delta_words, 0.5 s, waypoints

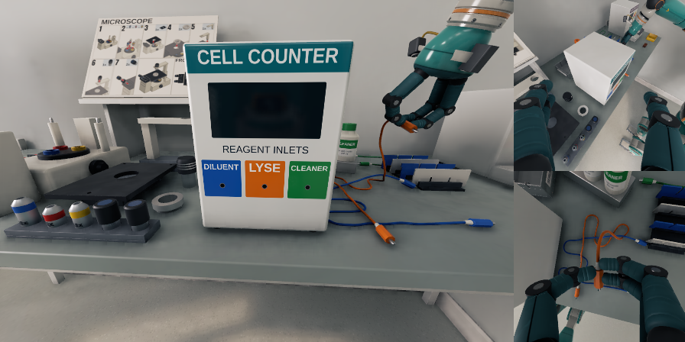R 273 37 358, -14 93 35, 98 8 18, 4, tips 0 -13 130, 12 7 130, -12 10 131. L -204 -184 229, 69 58 43, 53 0 -85, 126, tips 0 75 145, 12 -74 147, -12 -74 147. Base. Camera 197, 0 33 94, 100 0 0

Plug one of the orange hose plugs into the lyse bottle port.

R left 30 up 31 away 110 tipaway 25 ccw 11 tipleft 8 close 4t500526478i500479485m500476483 L right 0 B500500500
